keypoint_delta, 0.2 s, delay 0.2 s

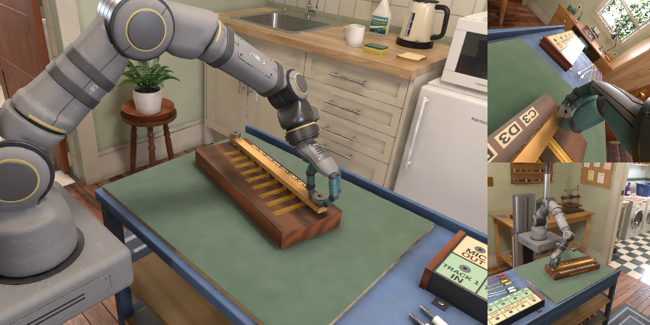R 168 450 668, -1 100 1, 64 1 -77, 19, tips 11 23 104, 20 55 105, 5 54 104. Base. Camera 540, 2 49 87, 100 -5 0

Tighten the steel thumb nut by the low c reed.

R500499502522501511481500484t501499500i500501500m500501500 B500500500
